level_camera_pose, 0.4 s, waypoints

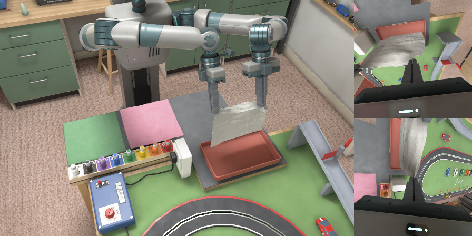R 150 836 787, 14 90 -40, 29 -43 -86, 2. L 333 844 831, 13 91 -40, 95 1 33, 3. Camera 1130, 1 75 66, 100 -1 0
R538709447514590460529457414002 L583711458513591460595501533003

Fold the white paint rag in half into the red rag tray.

R542710435515589457529455416000 L589713444515590458594500534000
